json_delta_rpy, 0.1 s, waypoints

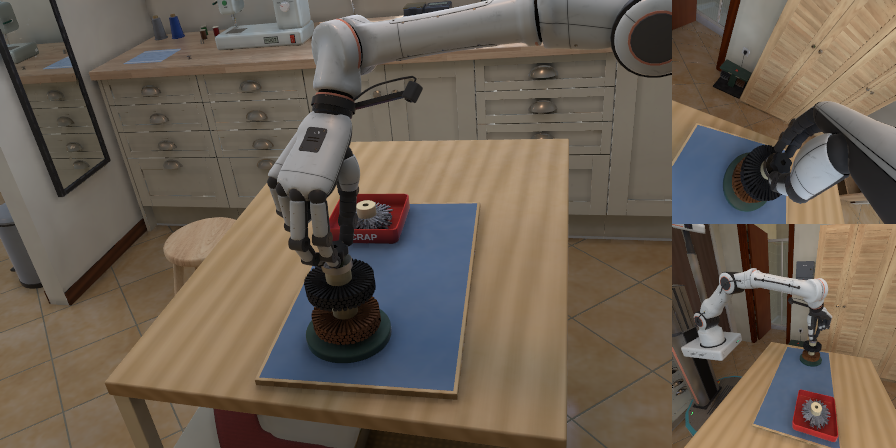R 759 -35 1046, 0 -1 -100, 39 92 -1, 36, tips 21 38 177, 34 94 178, 9 96 178, -14 57 94, -30 56 85. Camera 558 783 1558, 20 -85 -49, -98 -15 -14

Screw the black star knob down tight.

{"arm": {"position": {"x": -1.0, "y": -1.3, "z": 0.3}, "rotation": {"roll": 0.0, "pitch": 0.0, "yaw": -0.1}, "grip": 0.11, "thumb": {"thumb_x": 1.4, "thumb_y": 18.6, "thumb_z": -4.9}, "index": {"index_x": -1.3, "index_y": -9.3, "index_z": -2.8}, "middle": {"middle_x": 0.0, "middle_y": -10.4, "middle_z": -3.5}, "ring": {"ring_x": 0.0, "ring_y": 0.0, "ring_z": -3.0}, "little": {"little_x": 0.0, "little_y": 0.0, "little_z": -3.0}}}
